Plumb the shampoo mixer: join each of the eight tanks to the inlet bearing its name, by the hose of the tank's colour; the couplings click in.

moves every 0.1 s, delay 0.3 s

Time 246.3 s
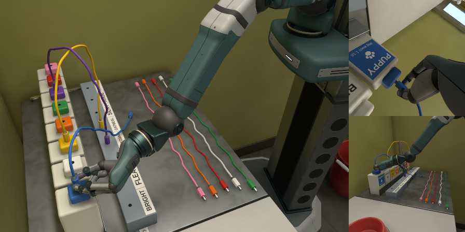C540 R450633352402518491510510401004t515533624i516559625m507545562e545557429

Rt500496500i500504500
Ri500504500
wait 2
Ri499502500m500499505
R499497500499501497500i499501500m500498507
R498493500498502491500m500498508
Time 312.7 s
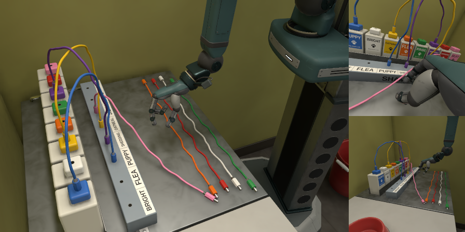C540 R492653423486589456401486503014t515526624i515568626m506543574e543526457

R521504465509483500500
R521504465509483500500
R521504465509483500500
R520503465509483501500
R521504466509483501500
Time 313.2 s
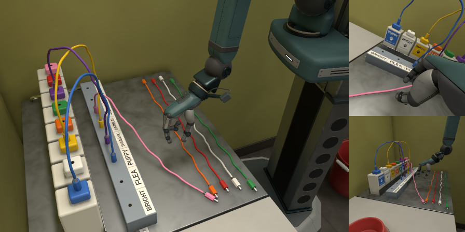C540 R503655407497595470405488472014t515526624i515568626m506543574e550524448

R521504466509483501500
R522505466509483501500
R522507466509482501500
R521510466508483502500
R519517469507485502500
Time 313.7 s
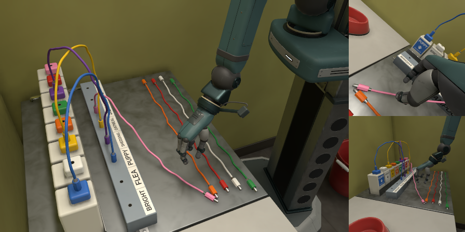C540 R514657391501599486418493443014t515526624i515568626m506543574e556525439

R516524475506487501500
R510525485
R505522494501497500500
R502513499
hold
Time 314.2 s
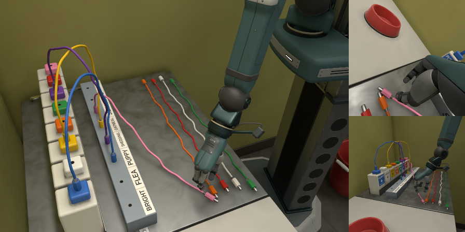C540 R523666377501600500436500423014t515526624i515568626m506543574e560531430

hold
R500500500
hold
R500503500
R500507500
R500510499500499501500
